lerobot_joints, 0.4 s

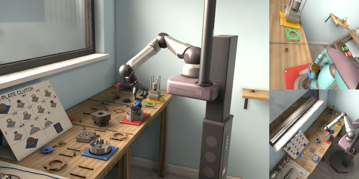R joints 31 80 64 108 99 -98 11, 404 14 99, 1 -1 -100, -47 -88 0, 11, tips 16 28 106, 18 64 107, 6 45 62, -10 43 56, -22 41 51. Torso joints 814. Base. Camera -512 1399 618, 55 -79 -26, -82 -57 1
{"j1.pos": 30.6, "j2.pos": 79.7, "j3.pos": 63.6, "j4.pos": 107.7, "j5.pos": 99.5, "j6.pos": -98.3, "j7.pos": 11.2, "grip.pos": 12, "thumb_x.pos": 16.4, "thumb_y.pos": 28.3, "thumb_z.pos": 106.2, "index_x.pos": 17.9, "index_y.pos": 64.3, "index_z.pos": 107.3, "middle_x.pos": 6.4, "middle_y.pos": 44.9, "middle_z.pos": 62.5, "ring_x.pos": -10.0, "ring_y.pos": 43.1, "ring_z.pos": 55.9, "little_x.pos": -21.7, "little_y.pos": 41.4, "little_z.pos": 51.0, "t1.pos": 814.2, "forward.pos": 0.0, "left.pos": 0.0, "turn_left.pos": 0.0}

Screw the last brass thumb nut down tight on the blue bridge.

{"j1.pos": 39.9, "j2.pos": 83.9, "j3.pos": 67.1, "j4.pos": 95.4, "j5.pos": 122.4, "j6.pos": -91.4, "j7.pos": 46.4, "grip.pos": 0, "thumb_x.pos": 18.3, "thumb_y.pos": 38.9, "thumb_z.pos": 101.6, "index_x.pos": 19.8, "index_y.pos": 54.0, "index_z.pos": 102.9, "middle_x.pos": 6.5, "middle_y.pos": 45.0, "middle_z.pos": 62.4, "ring_x.pos": -10.4, "ring_y.pos": 42.6, "ring_z.pos": 56.0, "little_x.pos": -21.1, "little_y.pos": 41.0, "little_z.pos": 51.4, "t1.pos": 812.1, "forward.pos": 0.0, "left.pos": 0.0, "turn_left.pos": 0.0}
